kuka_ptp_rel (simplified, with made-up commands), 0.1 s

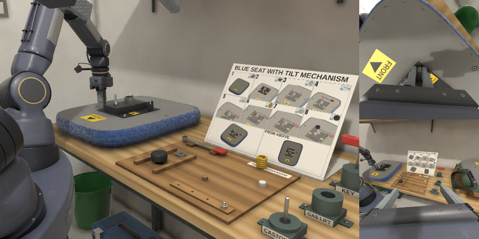R joints 28 -22 -22 100 44 95 79, 283 -345 416, 62 67 -41, 75 -66 5, 110. L joints 31 18 -34 94 1 53 95, 266 581 88, 0 0 -100, 39 92 0, 14. Torso joints 428. Base. Camera 248 -724 391, 24 93 -28, 97 -25 0

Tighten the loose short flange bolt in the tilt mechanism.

L: PTP_REL {A1 -2.28, A2 0.24, A3 -2.71, A4 0.38, A5 0.89, A6 -0.44, A7 11.11}
L: GRIP(0.4)
